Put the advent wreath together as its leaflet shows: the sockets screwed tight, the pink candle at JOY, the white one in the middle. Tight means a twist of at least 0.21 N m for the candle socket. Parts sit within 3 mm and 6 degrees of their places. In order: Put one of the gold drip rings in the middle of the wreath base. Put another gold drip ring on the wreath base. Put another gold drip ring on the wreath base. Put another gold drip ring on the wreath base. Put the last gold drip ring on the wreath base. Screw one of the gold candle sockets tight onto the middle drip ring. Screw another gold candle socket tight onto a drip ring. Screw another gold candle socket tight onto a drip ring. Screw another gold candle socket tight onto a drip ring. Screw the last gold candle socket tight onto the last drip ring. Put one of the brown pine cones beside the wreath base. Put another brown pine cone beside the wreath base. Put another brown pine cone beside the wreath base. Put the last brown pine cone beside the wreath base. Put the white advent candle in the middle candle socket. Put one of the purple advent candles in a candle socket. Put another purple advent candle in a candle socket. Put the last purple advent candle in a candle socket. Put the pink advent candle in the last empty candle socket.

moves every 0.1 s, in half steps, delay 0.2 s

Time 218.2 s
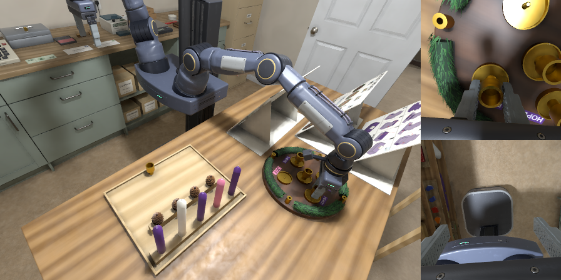C544 R395579454500600500429500570110e401510532 L600649347500600500547500588028e555571408

hold
L501500504498498500510
L501500504498498500508
hold
hold
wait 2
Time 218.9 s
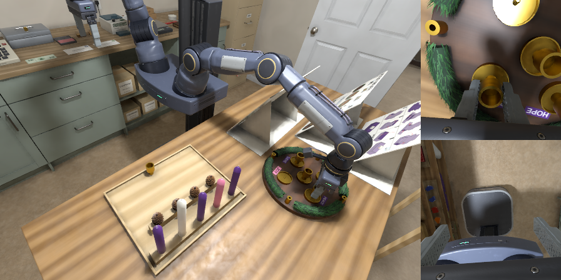C544 R395579454500600500429500570110e401510532 L600649347500600500552500586031e555571408

L498496500500492500500
L498496500500456500500
L499498502500416500500
L500498502500396500500
L499498502500394500500
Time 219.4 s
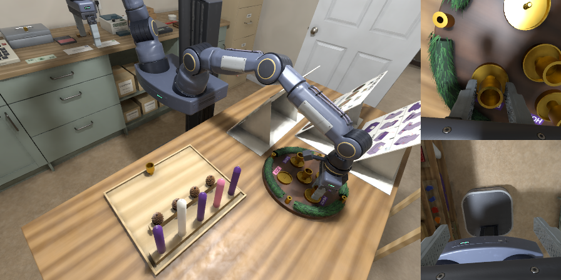C544 R395579454500600500429500570110e401510532 L600649347500600500531500595036e555571408

L499498502500390500500
L499496502498390500500
L500498502498392500500
L500498502500390502500
L499498502500392502500e500506498
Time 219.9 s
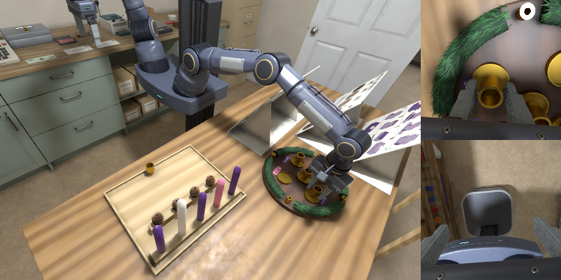C544 R395579454500600500429500570110e401510532 L600649347500600499438501578036e553569406

L499498502500390500500
L501498504500392500500
L500496502500390500500
L499498502500394502500
L499498502499394502500
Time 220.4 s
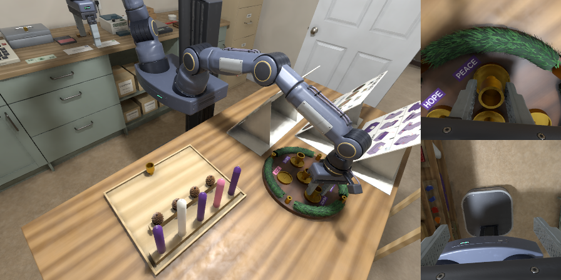C544 R395579454500600500429500570110e401510532 L600649347500600500400500499036e552569405

L499498504500392500500
L499496504500390500500
L499498502500392500500
L500498502498392500500
L500498502498390500500
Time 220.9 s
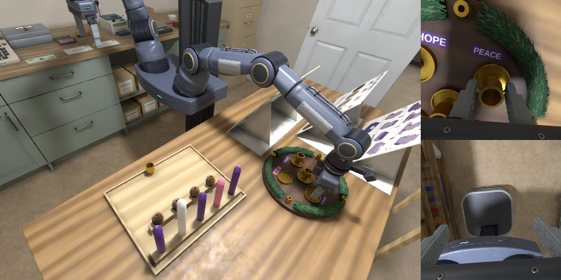C544 R395579454500600500429500570110e401510532 L600649347500600500454500411036e550569404

L500496502500392502500
L499498502500392502500
L499498502500392500500
L499498504500392500500
L501498504498392500500
